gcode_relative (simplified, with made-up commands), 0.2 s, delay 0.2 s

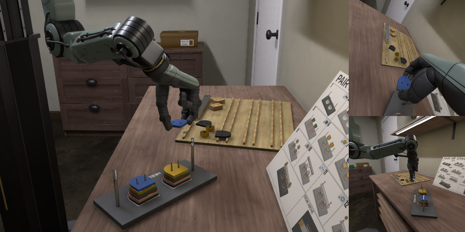R 509 -120 126, 6 -2 -100, 55 84 2, 43, tips 20 23 149, 31 86 150, 8 85 150, -13 51 67. Base. Camera 737 -925 452, -27 90 -35, 96 28 -2

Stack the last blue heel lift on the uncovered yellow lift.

G91 G1 X3.3 Y-19.3 Z-0.9 A-0.6 B0.1 C8.2 S28.3
